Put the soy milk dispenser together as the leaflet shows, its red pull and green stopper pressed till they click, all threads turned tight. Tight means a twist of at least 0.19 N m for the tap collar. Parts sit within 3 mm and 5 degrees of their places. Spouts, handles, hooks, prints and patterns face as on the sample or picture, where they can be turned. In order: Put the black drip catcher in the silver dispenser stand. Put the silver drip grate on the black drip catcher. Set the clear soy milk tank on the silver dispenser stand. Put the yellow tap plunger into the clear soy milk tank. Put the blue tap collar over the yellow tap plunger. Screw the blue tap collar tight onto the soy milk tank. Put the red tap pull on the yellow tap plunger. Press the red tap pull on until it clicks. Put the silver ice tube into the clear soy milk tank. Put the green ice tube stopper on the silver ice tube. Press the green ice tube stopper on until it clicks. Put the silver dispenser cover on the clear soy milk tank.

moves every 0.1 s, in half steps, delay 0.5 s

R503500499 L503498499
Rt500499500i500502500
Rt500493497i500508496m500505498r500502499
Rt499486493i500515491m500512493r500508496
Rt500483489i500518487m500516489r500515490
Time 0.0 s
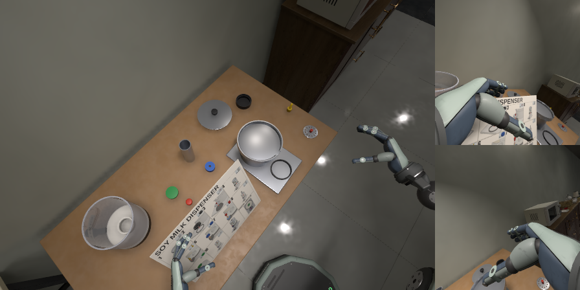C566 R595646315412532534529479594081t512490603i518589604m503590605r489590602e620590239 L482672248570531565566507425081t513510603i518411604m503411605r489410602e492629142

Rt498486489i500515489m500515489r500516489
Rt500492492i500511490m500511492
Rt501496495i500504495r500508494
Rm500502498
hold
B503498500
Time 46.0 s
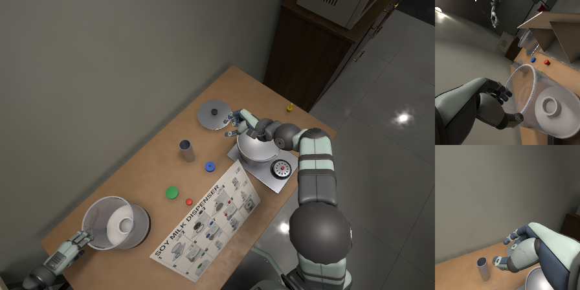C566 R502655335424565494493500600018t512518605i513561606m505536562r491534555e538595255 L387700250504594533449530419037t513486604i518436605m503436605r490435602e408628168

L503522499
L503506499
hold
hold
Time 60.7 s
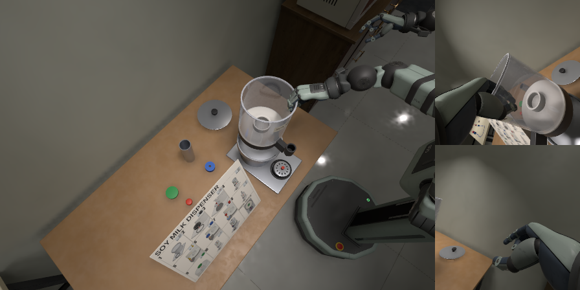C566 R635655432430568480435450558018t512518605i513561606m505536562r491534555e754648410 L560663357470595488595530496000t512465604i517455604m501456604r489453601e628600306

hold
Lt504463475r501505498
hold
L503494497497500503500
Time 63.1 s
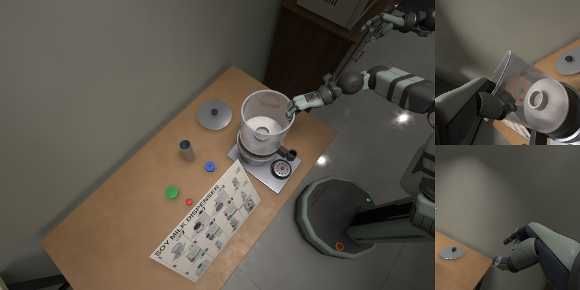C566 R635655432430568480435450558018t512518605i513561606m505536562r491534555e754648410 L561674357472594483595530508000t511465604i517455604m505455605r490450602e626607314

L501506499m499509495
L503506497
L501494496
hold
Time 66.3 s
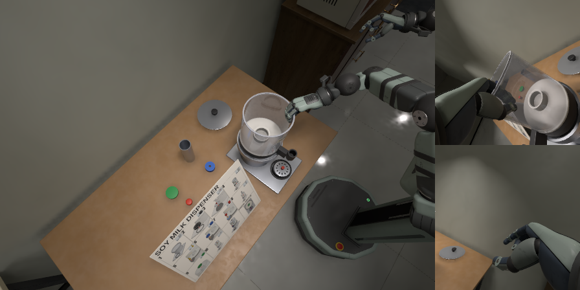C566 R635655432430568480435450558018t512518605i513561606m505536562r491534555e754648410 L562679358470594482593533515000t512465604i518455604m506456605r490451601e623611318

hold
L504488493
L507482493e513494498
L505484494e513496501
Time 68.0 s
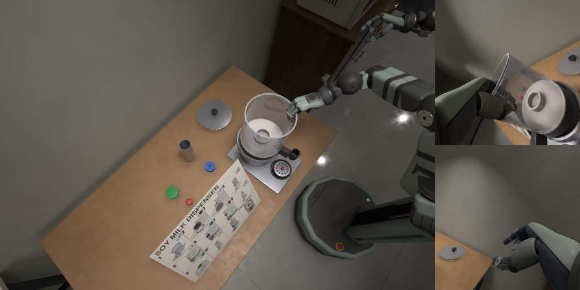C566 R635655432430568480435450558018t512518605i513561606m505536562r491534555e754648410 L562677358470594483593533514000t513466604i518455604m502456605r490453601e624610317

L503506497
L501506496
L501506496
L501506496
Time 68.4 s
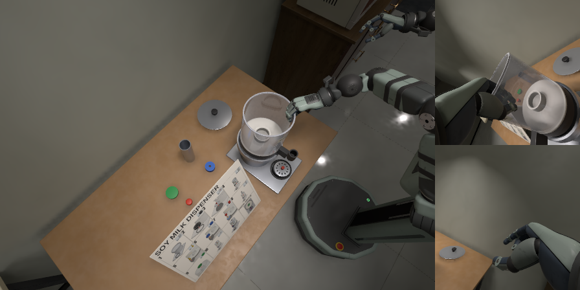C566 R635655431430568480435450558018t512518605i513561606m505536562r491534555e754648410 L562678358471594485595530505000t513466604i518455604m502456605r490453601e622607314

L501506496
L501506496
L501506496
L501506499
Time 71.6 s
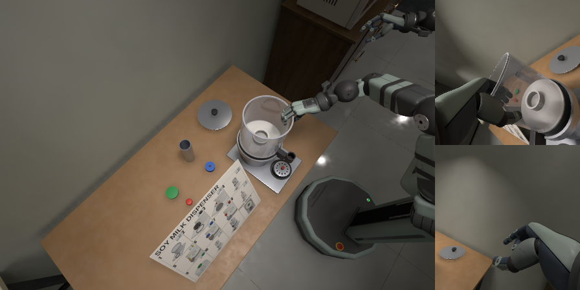C566 R635655432430568480435450558018t512518605i513561606m505536562r491534555e754648410 L562682358471595485595530505029t512481605i517440605m503440605r490440602e620609315

hold
L501486496
L501452496
L501426499
L504428504501502501500
L506446508503504500500
L506470511504504498500
L505488510507504498500
L503496503
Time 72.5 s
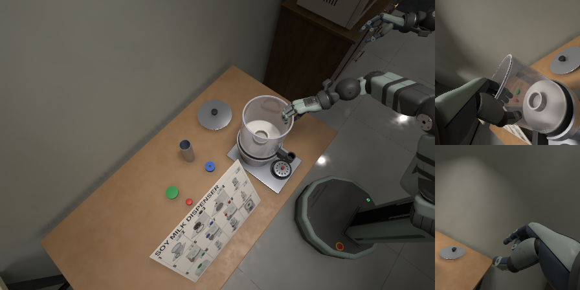C566 R635655432430568480435450558018t512518605i513561606m505536562r491534555e754648410 L562676358471595485595530505029t512481605i517440605m503440605r490440602e623606312

hold
hold
hold
hold
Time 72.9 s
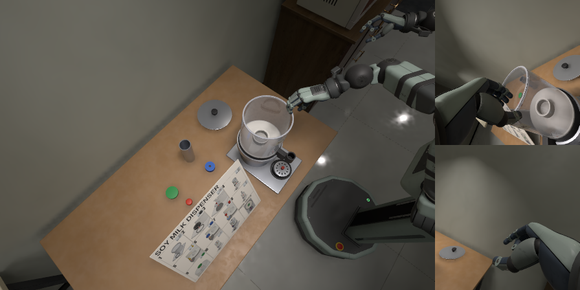C566 R636655432430568480435450558018t512518605i513561606m505536562r491534555e754648410 L563666361471595488595530503029t512481605i517440605m503440605r490440602e625603310

hold
L500500497
L500502497
hold
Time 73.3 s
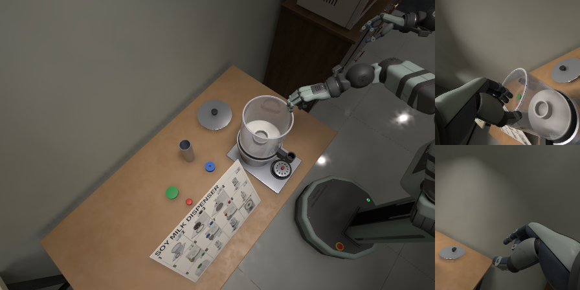C566 R635655432430568480435450558018t512518605i513561606m505536562r491534555e754648410 L563666361471595490596529503029t512481605i517440605m503440605r490440602e625603310

L500500497
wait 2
Lt500502500i500498501m500501500
Lt500509501i499490502m501511493r500507497
Lt500519501i497480501m501520479r501521484
Lt501525499i496476498m501519467r502527466
Lt500521497i496482496m501512470r502518461
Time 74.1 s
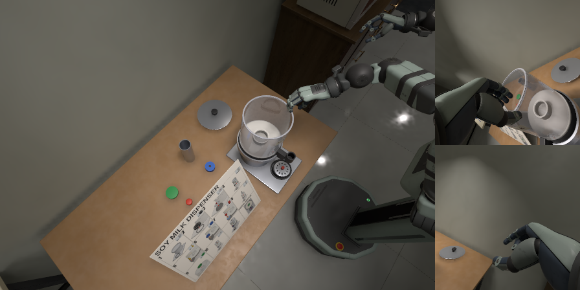C566 R635655432430568480435450558018t512518605i513561606m505536562r491534555e754648410 L563666361471595490596529503029t512481605i517440605m503440605r490440602e625603310

Lt500512497i498491497m501503479r501506471
Lm500501493r500500489
Lm500500495r500500496
Lt500499500i499501500r500499497
L504484507506506497500t500492501i499504500
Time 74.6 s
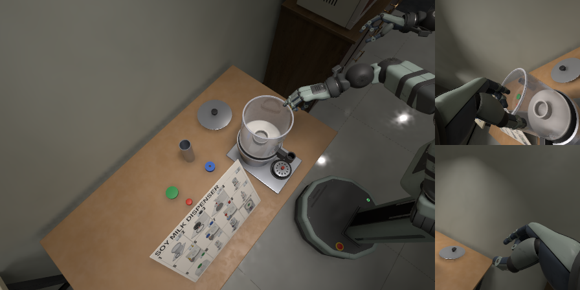C566 R635655432430568480435450558018t512518605i513561606m505536562r491534555e754648410 L563666361471595490596529503051t513502605i515417606m504461578r491465577e625603310

L511464521515516495500t500488501i499506500
L518474533522520494500t500487501i500507499
L524510547525522491500t500488501i500505499
L524546553527522489500t500494500
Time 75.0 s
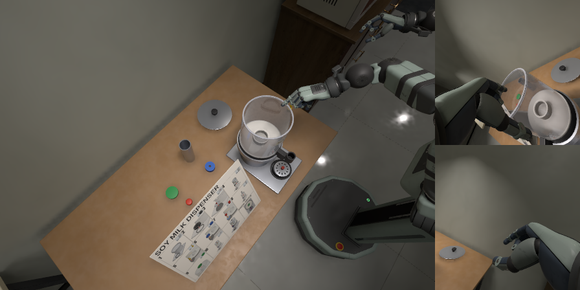C566 R635655432430568480435450558018t512518605i513561606m505536562r491534555e754648410 L563666361471595490596529503058t512510603i513415605m505463563r492467557e625603310

L521570550525522488500t500495500i500504499
L520582543525524488500t500497500i500502500
L518586539526522486500t500497500i500503500
L518588536526522486500t500501500i500501500
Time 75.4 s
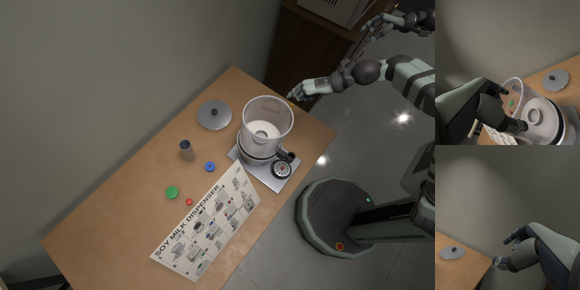C566 R636655431430568480435450558018t512518605i513561606m505536562r491534555e754648410 L567663370476597508597525494039t512496605i512426606m505463562r492466555e622601304

L518590536525522485500t501489499i501513499m500500499r500500499
L518590536524520484500t500499500i500500499m500501500r500501500
L515592536524518484500t500499500i500501500
L514592535524518484500t500503500i500497500r500500501
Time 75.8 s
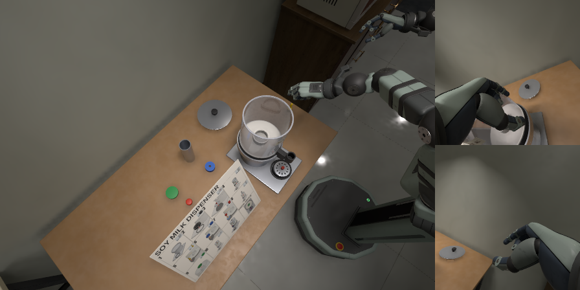C566 R635655432430568480435450558018t512518605i513561606m505536562r491534555e754648410 L572683383489594532596517480032t512490605i512429606m505463562r492466555e612606304

L515590536524520484500
L515590536522520482500t500501500
L514592535522518482500
L514592538522516482500
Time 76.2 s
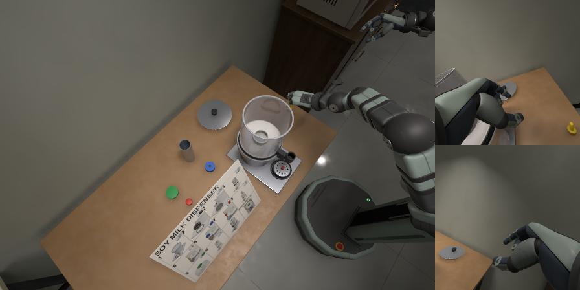C566 R635655432430568480435450558018t512518605i513561606m505536562r491534555e754648410 L576700391504589546595512470026t513487605i513433605m505464562r492467555e600617307

L514592538521518481500
L515580534518516481500
L514564526514512485500
L510544518510508493500
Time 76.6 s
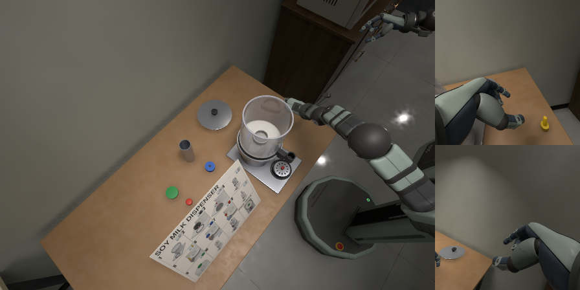C566 R635655432430568480435450558018t512518605i513561606m505536562r491534555e754648410 L579721400522578559591506458028t513489604i513433605m505464562r492466556e590635311

L509526511
L506512505501500499500
L503504500
hold
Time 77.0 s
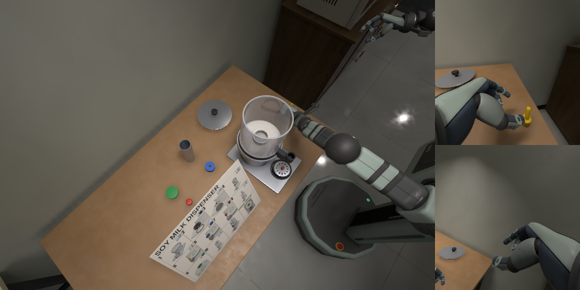C566 R635655432430568480435450558018t512518605i513561606m505536562r491534555e754648410 L583738407538566565586500449028t513489605i513433605m505464562r492466556e587656315

hold
hold
hold
hold
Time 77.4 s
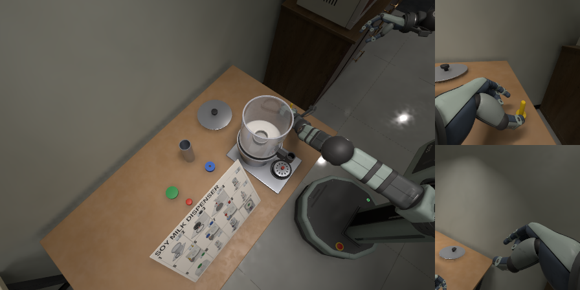C566 R635655432430568480435450558018t512518605i513561606m505536562r491534555e754648410 L584742409540564565585500448028t513489605i513433605m505464562r492466556e588661316

L500496497
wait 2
L501500499
L506512508
L510526515
L512534517
L510536515
L509534511
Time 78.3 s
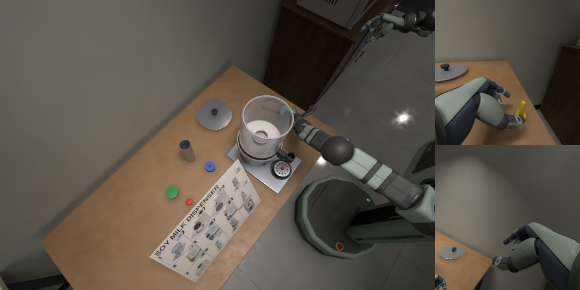C566 R635655432430568480435450558018t512518605i513561606m505536562r491534555e754648410 L584742409540564565585500448028t513489605i513433605m505464562r492466556e588661316

L506528505
L503516503
hold
L500498497
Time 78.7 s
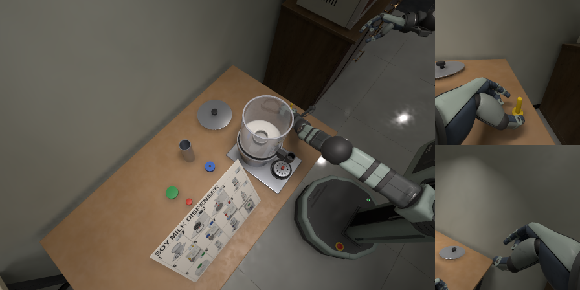C566 R635655432430568480435450558018t512518605i513561606m505536562r491534555e754648410 L586748413540564565585500448028t513489605i513433605m505464562r492466556e592669319

hold
hold
hold
Rt500497500i500504500m500500503r500500501
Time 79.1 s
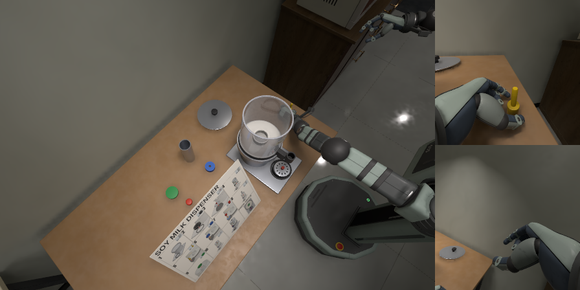C566 R635655432430568480435450558018t512518605i513561606m505536562r491534555e754648410 L587754415540564565585500448028t513489605i513433605m505464562r492466556e594673321

Rt500489501i501513501m499504519r500499511
Rt500479500i501522500m498523536r499507532
Rt500476498i503520499m499544537r498537545
Rt500482497i504515497m499544523r498551535
Rm500530508r499544514
Rm500517500r500523501
Rr500512498
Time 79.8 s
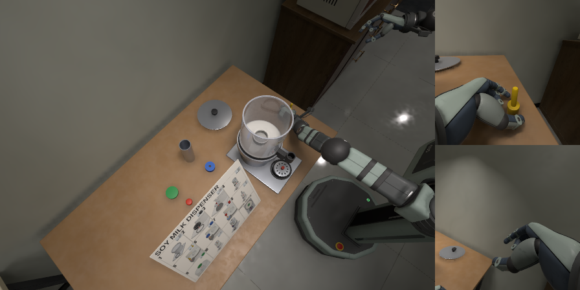C566 R635655432430568480435450558029t512511606i514570607m504537574r492532562e754648410 L587754415540564565585500448028t513489605i513433605m505464562r492466556e593673321

Rm500504499
R491498489503496497500t500508502i500499500m500497500r500500499 Lt500497500i500502500
R461496469510488490500t500512502i500496500m500493500r500494499 Lt500495500i500505500
R431494451516480483500t500514501i500493500m500490500r500490500 Lt500495500
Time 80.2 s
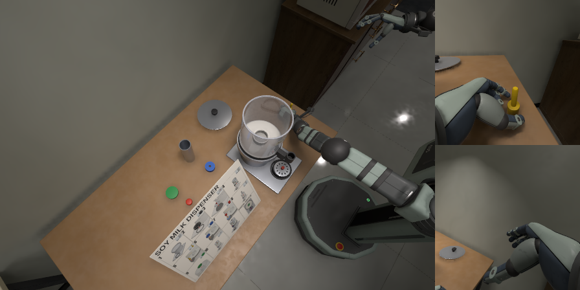C566 R635655432430568480435450558081t512490603i517586605m503584606r489581604e754648410 L587754415540564565585500448028t513489605i513433605m505464562r492466556e593673321

R418492442521476481500t500513500i500493499m500489500r500490500 Lt500495500i500505500
R418494439521474481500t500511500m500489500r500490500 Lt500496500i500504500
R419494440522474485500t500506500i500495499m500489500r500489500 Lt500496500i500504500m500499500
R423494441524474487500t500507500i500493500m500489500r500489500 L503498497t500496500i500504500
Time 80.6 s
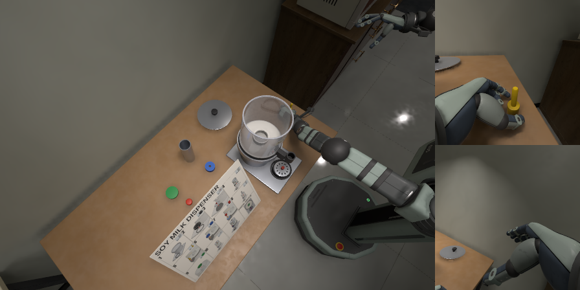C566 R634655430431570480433451556080t512493604i517584606m504587605r489587602e751643410 L587753415540564565585500448026t513488605i513434605m505464562r492466556e593673321

R423494441525476488500i500491500m500495500r500495500 Lt500496500i500504500
R422494440525476491500i500496500m500495500r500495500 Lt500495500i500504500
R422496440527474492500i500496500e407472482 Lt500495500i500504500
R425496443527474492500t501502500i500498500m500499500 Lt500495500i500504500
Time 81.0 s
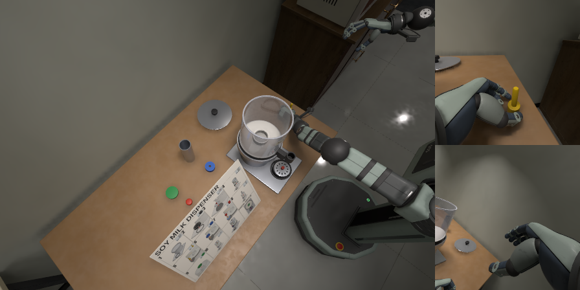C566 R616655418446582480418455534053t512509605i517575606m504574605r489575602e732626411 L587754414540564565585500448018t513482605i513440605m505464562r492466556e593673321

R426496444527474495500t500499500i500499500m500499500 Lt500495499i500505499
R425496443527474498500t501500500i500499500 Lt501488496i502513496m500500498r500500498
R426496444527474501500t501508499i500494499m500497499 Lt502480493i503520493m500500497
R429498444528474502500t500501500i500499500m499500500 L500488497t502480492i503520492r500500497
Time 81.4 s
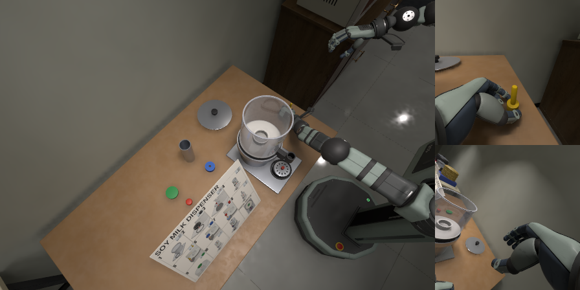C566 R600655406457589486410458509040t512514604i517567606m504566605r489566602e712617407 L587754414540564565585500448012t513478605i513444605m505463562r492466556e593673321

R429498444527474503500i500499500 L501460493500502500500t502479493i503521492m500500497
R429498444527474506500m500501500 L501430482r500500498
R432498447526474508500 L503418459500504500500m500500497r500500498
R435500447526474508500 L504416438500508500500r500500498
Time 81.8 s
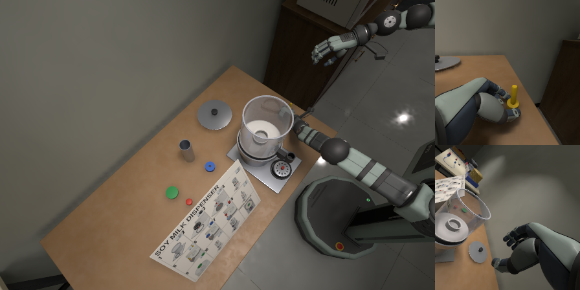C566 R583655394462592496409462482038t513514604i517565606m504564605r489564602e694613399 L587754414540564565585500448009t513476605i513445605m505463561r492466555e593673321

R435500447526474511500 L504416429500510500500e464416442
R441506452523476513500 L504418426500510500500m500500498r500500498
R459518467519478512500 L502420425500510500500
R480524484514482511500 L503422423500510500500
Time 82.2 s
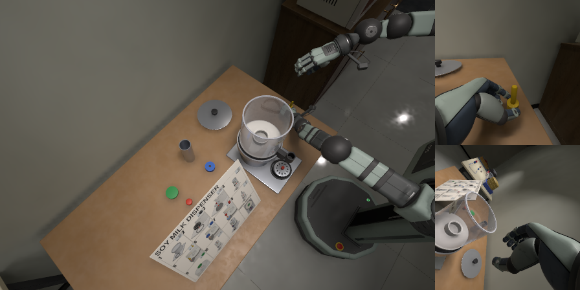C566 R567655382459591507417466457035t513516604i517563605m503564605r489564602e677614390 L587744412541564565585500447008t513475604i516445605m505463558r492466552e589660317

R494524495507490507500 L505426422500510500500t504480493m500500498r500499498
R501518499503498503500 L502430419500510500500
R504508498 L496438414500510500500
L490444408500510500500
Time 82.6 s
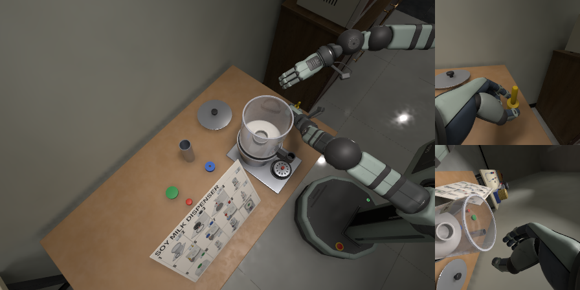C566 R553657371450585514430469436036t513515604i517563605m503564605r489564602e665619382 L587726396545564562581500442008t512475604i516445605m505463555r492466550e582641303

L486454404500510500500t505480493m500499499r500499499
L482464403500510500500
L476474400500510500500
L470480400499510501500
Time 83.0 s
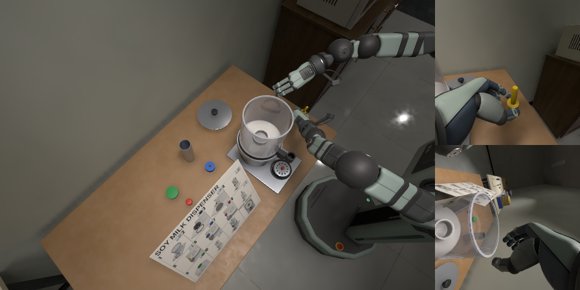C566 R551661370446583515435470430036t513515604i517563605m503564605r489564602e664621382 L587710379549564559577500436008t512475604i516445605m505463553r492465548e581627284

R504498501 L467486403499510501500
L461488408500510500500
L445482421500512500500
L436480442500512500500
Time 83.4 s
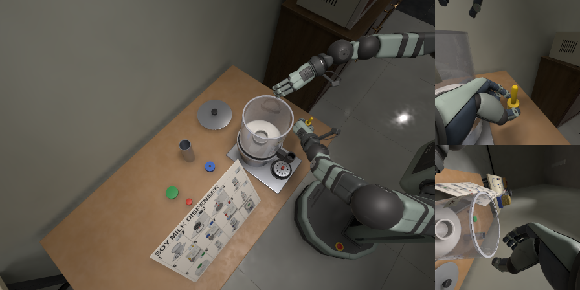C566 R551661370446583515435470430036t513515604i517563605m503564605r489564602e664621382 L583701357553564556572500431009t514475604i516446605m505462552r492464547e582622260

L444490472500508500500
L459504494499506501500
L482514502497504500500
L497514503
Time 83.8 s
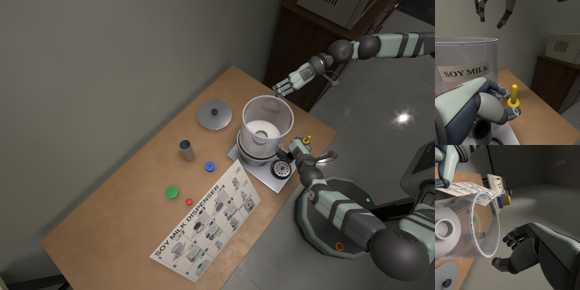C566 R551661370446583515435470430036t513515604i517563605m503564605r489564602e664621383 L575698336557564552567501426009t514475604i516446605m505462552r492464547e587623242

hold
L504500498
hold
hold
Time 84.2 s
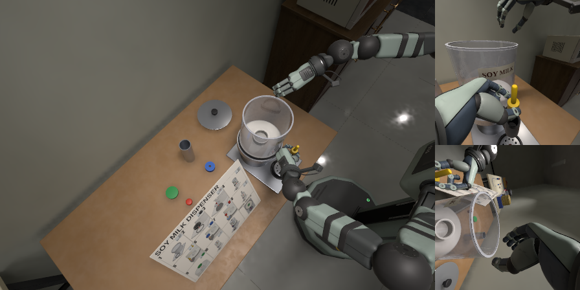C566 R551662370446583515435470430036t513515604i517563605m503564605r489564602e664621383 L563698331560564547562500422009t514475604i516446605m505462552r492464547e585626242

Lt504479493
hold
hold
hold
